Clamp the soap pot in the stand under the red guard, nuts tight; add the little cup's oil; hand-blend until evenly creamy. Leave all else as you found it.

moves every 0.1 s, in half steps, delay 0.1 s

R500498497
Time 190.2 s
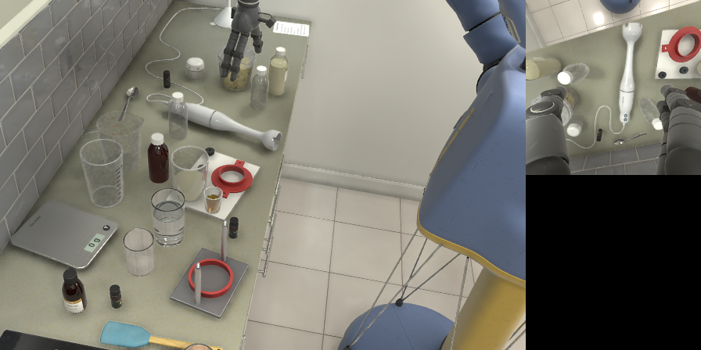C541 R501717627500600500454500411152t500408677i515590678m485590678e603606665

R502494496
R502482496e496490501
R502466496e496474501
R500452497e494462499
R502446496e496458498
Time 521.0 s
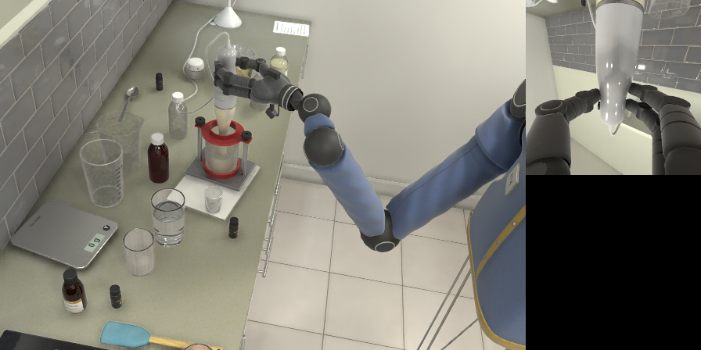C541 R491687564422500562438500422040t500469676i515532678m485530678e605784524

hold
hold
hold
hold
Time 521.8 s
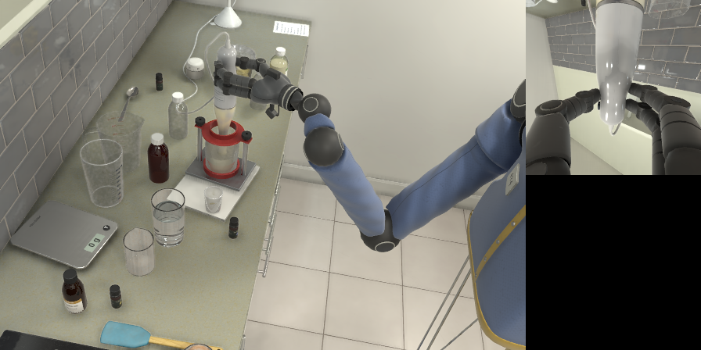C541 R491687564422500562438500422040t500469676i515532678m485530678e605784524

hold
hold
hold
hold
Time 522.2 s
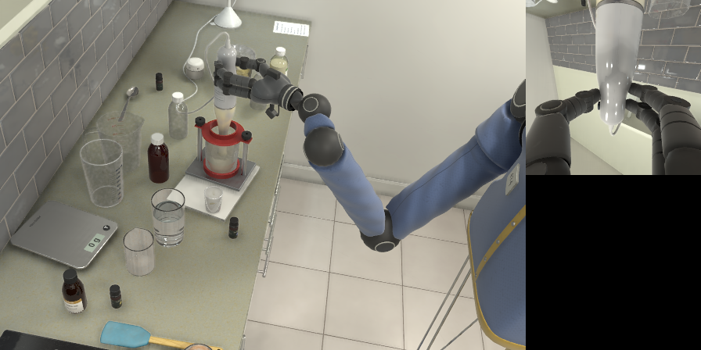C541 R491687564422500562438500422040t500469676i515532678m485530678e605784524

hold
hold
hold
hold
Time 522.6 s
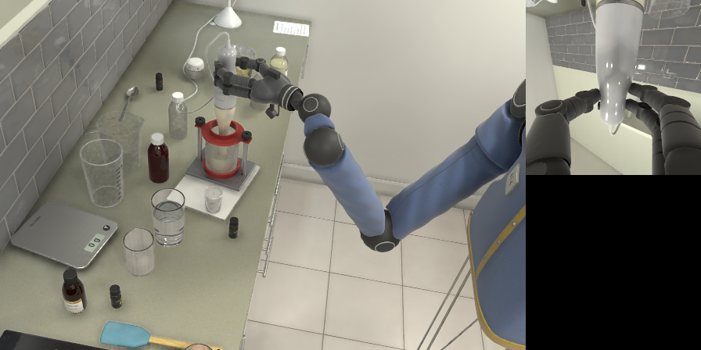C541 R491687564422500562438500422040t500469676i515532678m485530678e605784524

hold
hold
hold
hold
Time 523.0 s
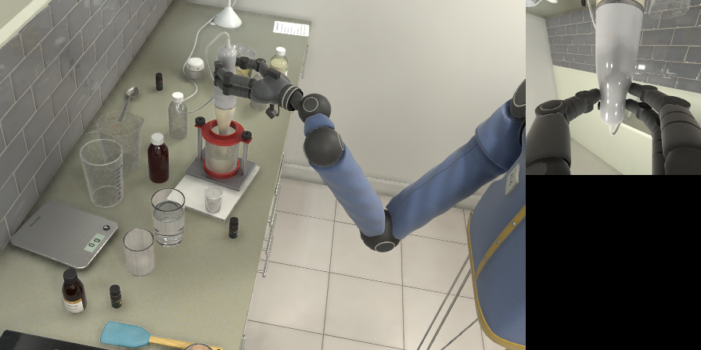C541 R491687564422500562438500422040t500469676i515532678m485530678e605784524

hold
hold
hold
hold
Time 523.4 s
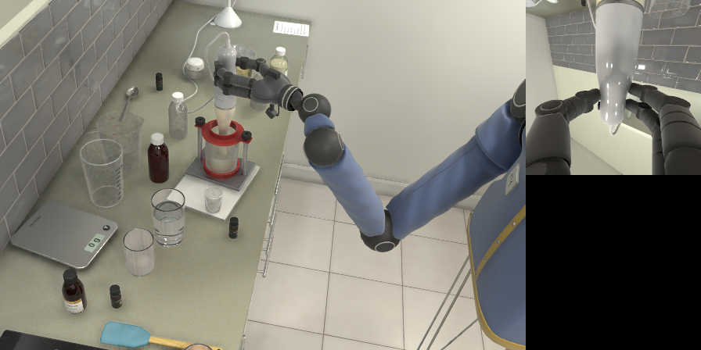C541 R491687564422500562438500422040t500469676i515532678m485530678e605784524

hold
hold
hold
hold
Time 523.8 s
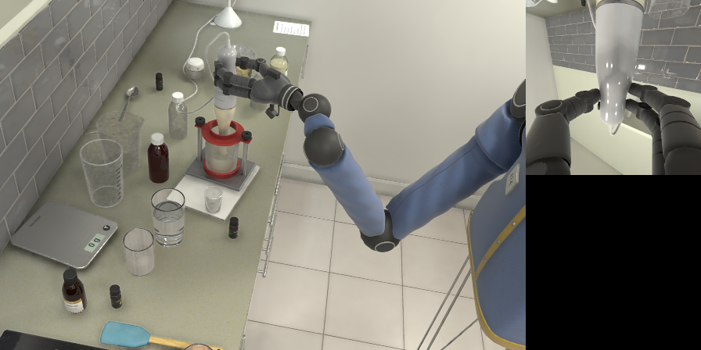C541 R491687564422500562438500422040t500469676i515532678m485530678e605784524

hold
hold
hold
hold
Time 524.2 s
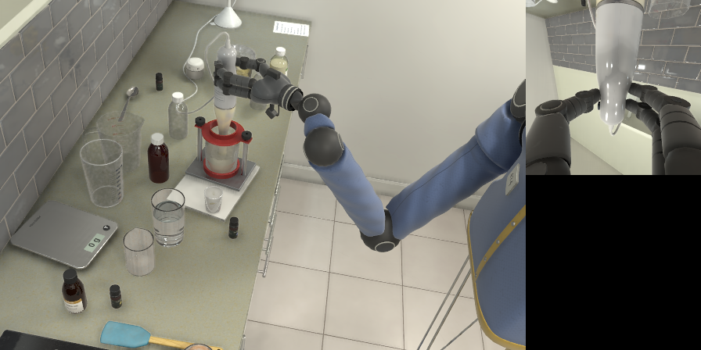C541 R491687564422500562438500422040t500469676i515532678m485530678e605784524

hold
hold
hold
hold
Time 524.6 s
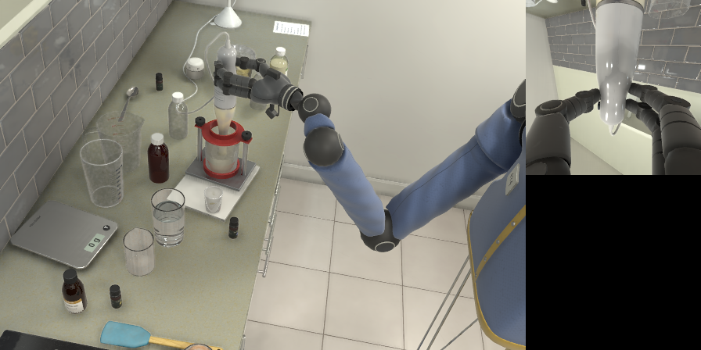C541 R491687564422500562438500422040t500469676i515532678m485530678e605784524

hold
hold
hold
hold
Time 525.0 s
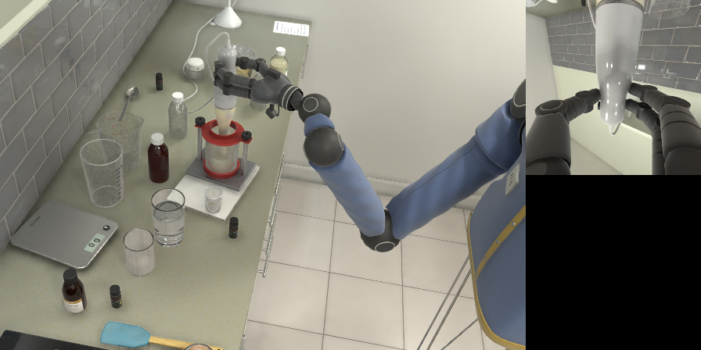C541 R491687564422500562438500422040t500469676i515532678m485530678e605784524

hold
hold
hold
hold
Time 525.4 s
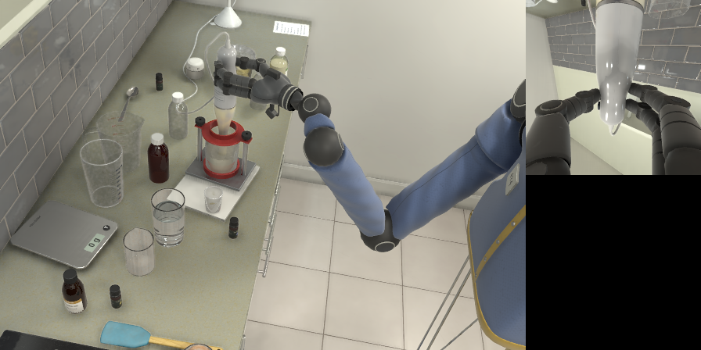C541 R491687564422500562438500422040t500469676i515532678m485530678e605784524

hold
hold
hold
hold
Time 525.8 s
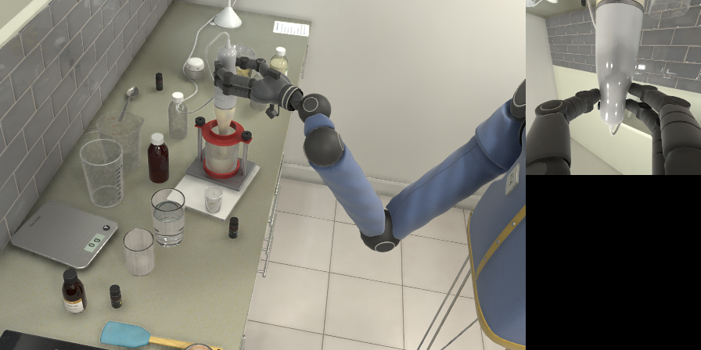C541 R491687564422500562438500422040t500469676i515532678m485530678e605784524

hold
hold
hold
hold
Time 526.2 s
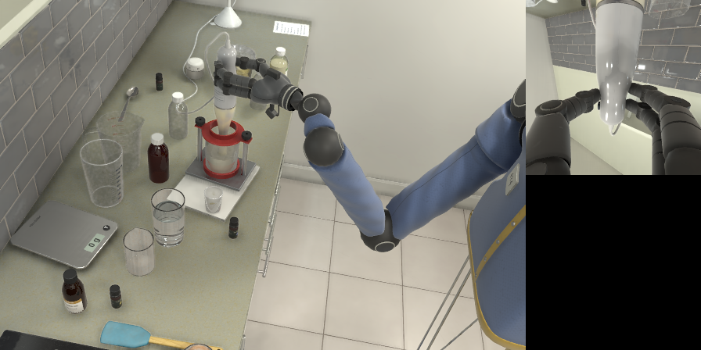C541 R491687564422500562438500422040t500469676i515532678m485530678e605784524

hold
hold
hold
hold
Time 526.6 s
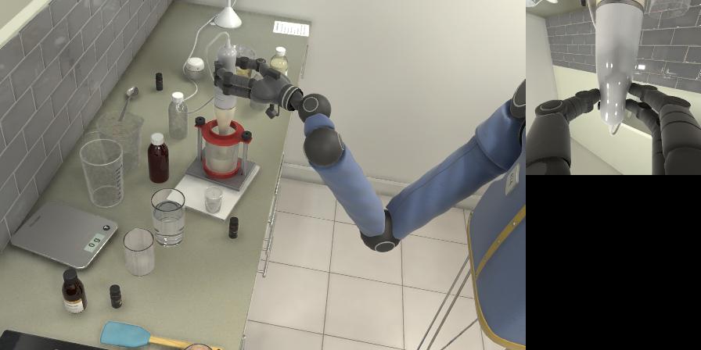C541 R491687564422500562438500422040t500469676i515532678m485530678e605784524

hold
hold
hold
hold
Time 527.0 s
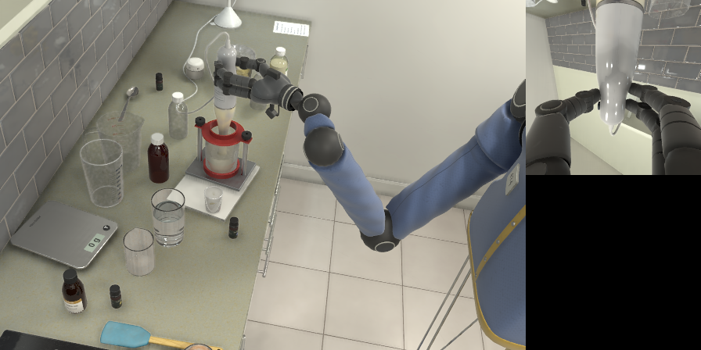C541 R491687564422500562438500422040t500469676i515532678m485530678e605784524

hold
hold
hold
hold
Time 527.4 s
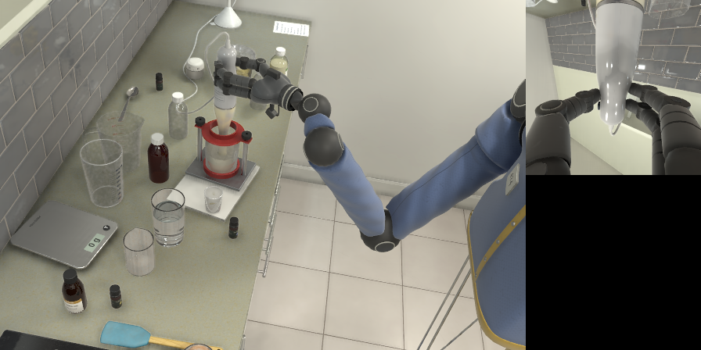C541 R491687564422500562438500422040t500469676i515532678m485530678e605784524

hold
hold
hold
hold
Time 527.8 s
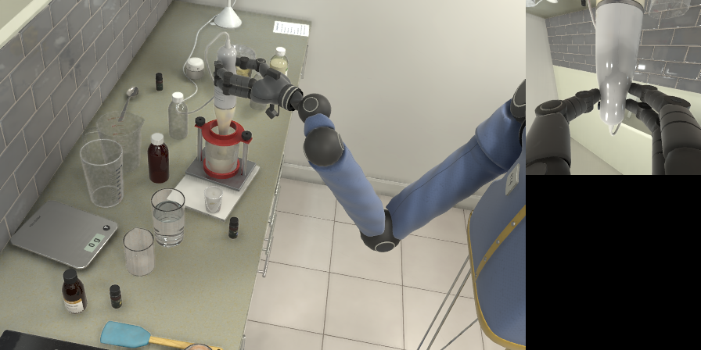C541 R491687564422500563438500422040t500469676i515532678m485530678e605784524

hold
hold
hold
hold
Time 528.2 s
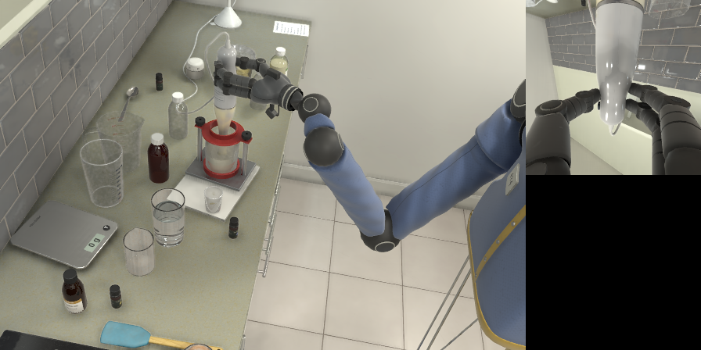C541 R491687564422500562438500422040t500469676i515532678m485530678e605784524

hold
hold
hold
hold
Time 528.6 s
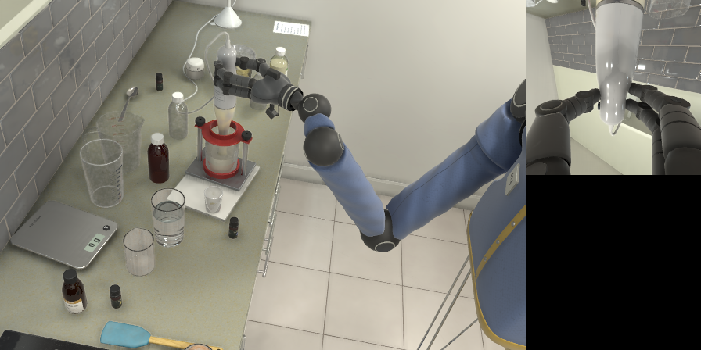C541 R491687564422500562438500422040t500469676i515532678m485530678e605784524

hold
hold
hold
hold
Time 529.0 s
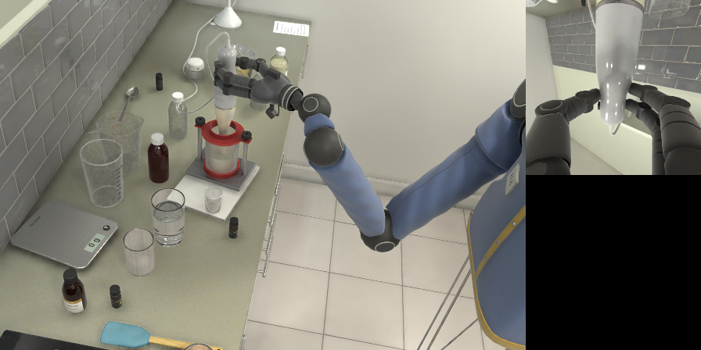C541 R491687564422500563438500422040t500469676i515532678m485530678e605784524

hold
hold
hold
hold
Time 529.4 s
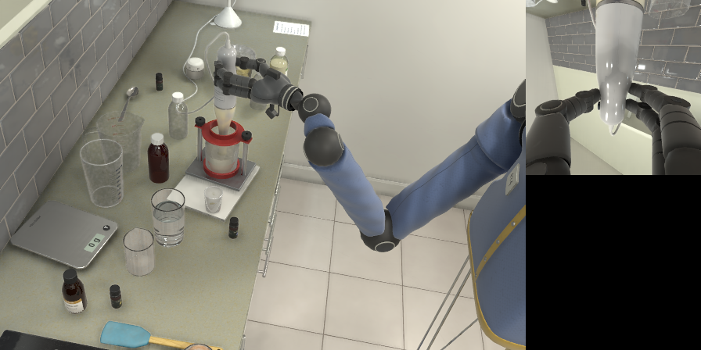C541 R491687564422500562438500422040t500469676i515532678m485530678e605784524

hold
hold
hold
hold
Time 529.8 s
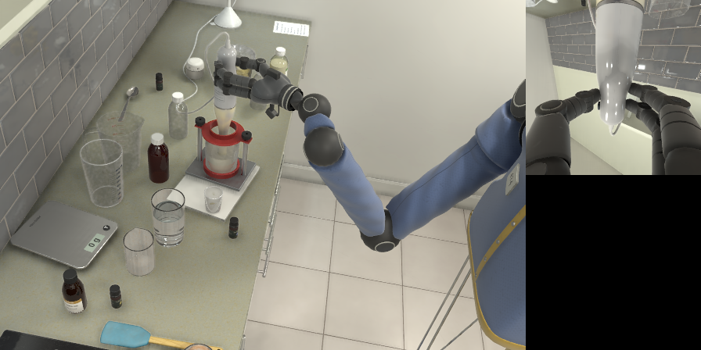C541 R491687564422500562438500422040t500469676i515532678m485530678e605784524

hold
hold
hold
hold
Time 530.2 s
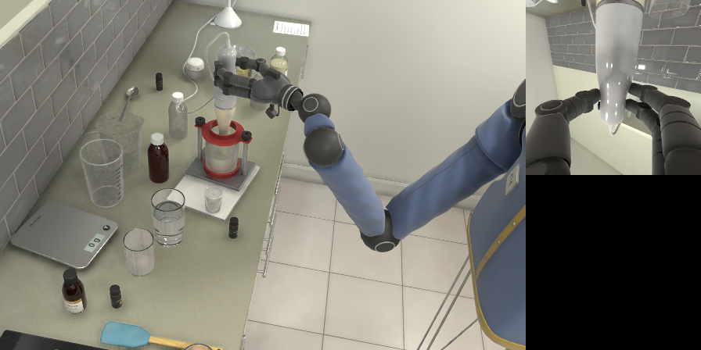C541 R491687564422500562438500422040t500469676i515532678m485530678e605784524

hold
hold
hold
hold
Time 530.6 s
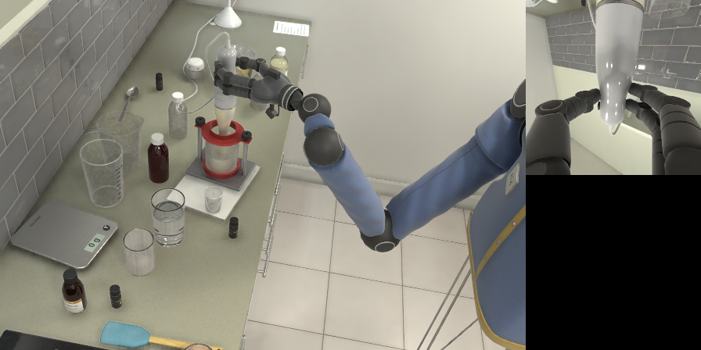C541 R491687564422500562438500422040t500469676i515532678m485530678e605784524

Rt500521493i500480494m500481494
hold
hold
hold
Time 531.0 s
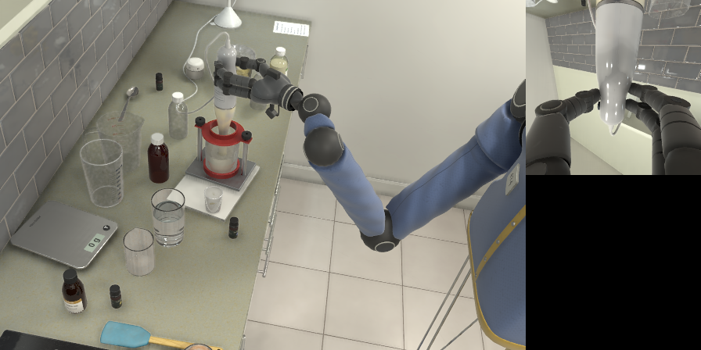C541 R491687564422500563437500422040t500469676i515532678m485530678e605784524

hold
hold
hold
hold
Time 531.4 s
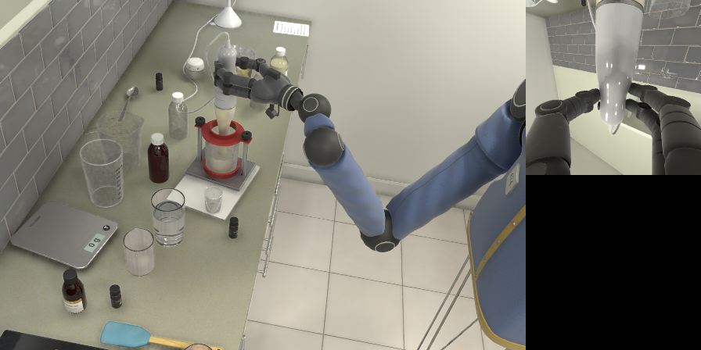C541 R491687564422500563437500422040t500469676i515532678m485530678e605784524

hold
hold
hold
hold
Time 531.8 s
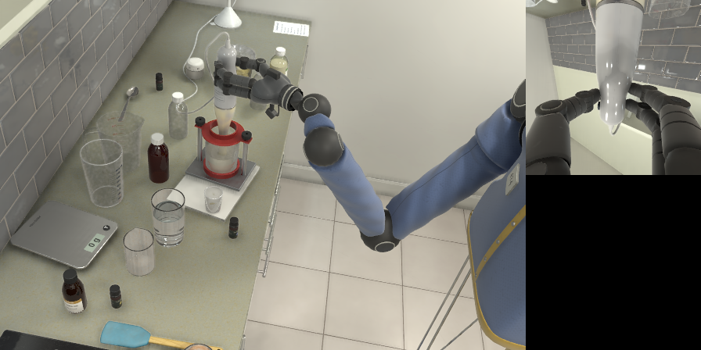C541 R491687564422500563437500422040t500469676i515532678m485530678e605784524

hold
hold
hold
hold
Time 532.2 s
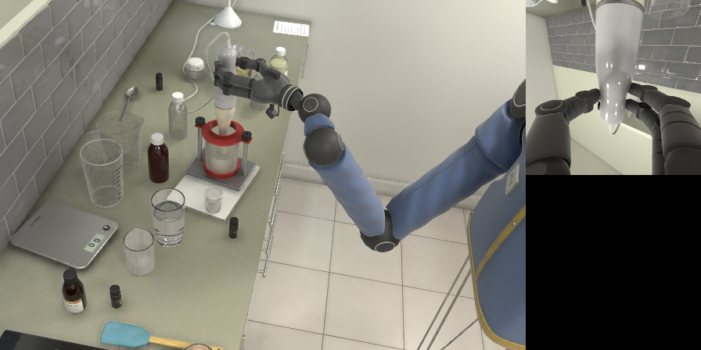C541 R491687564422500563437500422040t500469676i515532678m485530678e605784524

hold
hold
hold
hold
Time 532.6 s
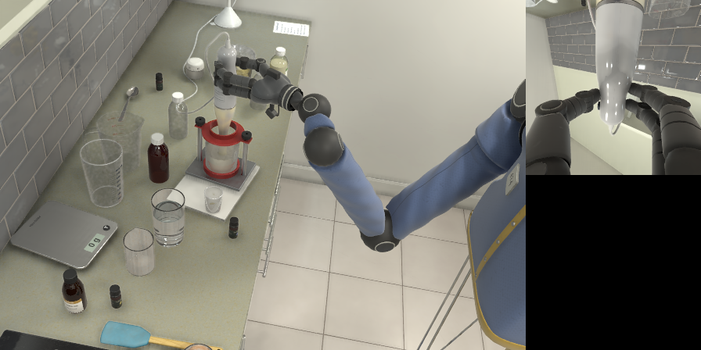C541 R491687564422500563437500422040t500469676i515532678m485530678e605784524

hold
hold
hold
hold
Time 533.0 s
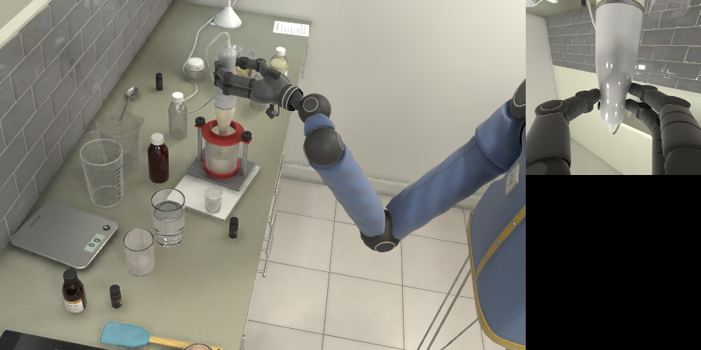C541 R491687564422500563437500422040t500469676i515532678m485530678e605784524

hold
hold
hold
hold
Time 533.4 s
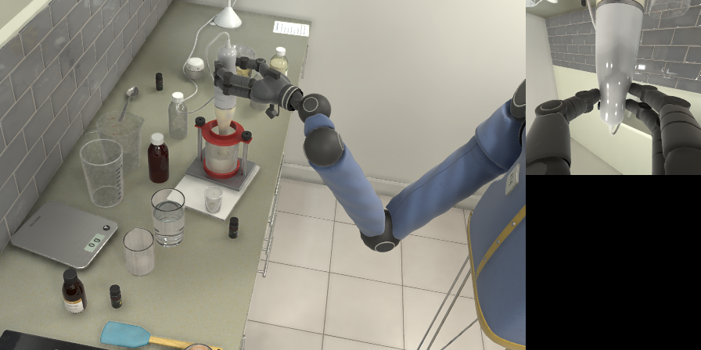C541 R491687564422500563437500422040t500469676i515532678m485530678e605784524

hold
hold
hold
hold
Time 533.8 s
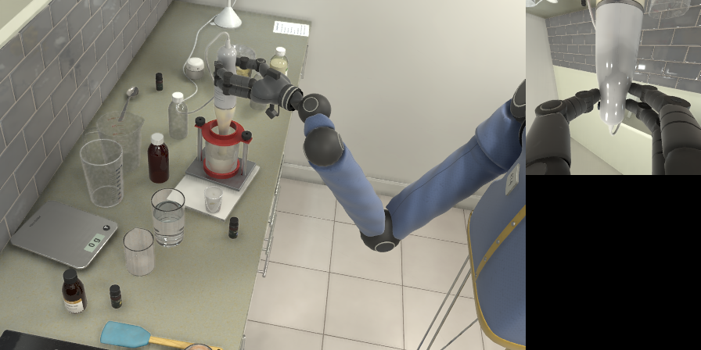C541 R491687564422500563437500422040t500469676i515532678m485530678e605784524

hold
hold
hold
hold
